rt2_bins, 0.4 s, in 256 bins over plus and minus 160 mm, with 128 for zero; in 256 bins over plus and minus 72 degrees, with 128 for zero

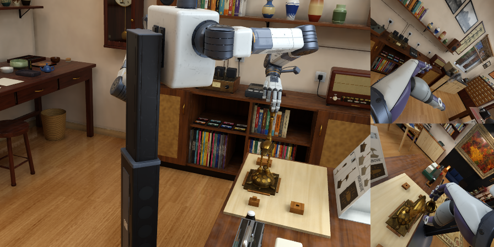R 449 -83 329, -12 -15 -98, -53 -82 19, 51, tips 15 14 124, 24 80 125, 7 80 125, -10 40 67, -22 39 60. L 265 492 532, 79 -59 -14, -60 -80 -4, 96, tips 15 12 123, 21 -106 124, 4 -106 125, -13 -107 122, -28 -104 102. Base. Camera -566 -1277 782, 42 84 -34, 90 -43 6

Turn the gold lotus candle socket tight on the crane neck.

0 128 128 126 128 128 128 152 128 138 128 128 118 128 128 118 128 128 128 127 128 128 128 128 128 128 128 128 128 0 128 128 128 128 128 128 128 128 128 128 128 128 128 128 128 128 128 128
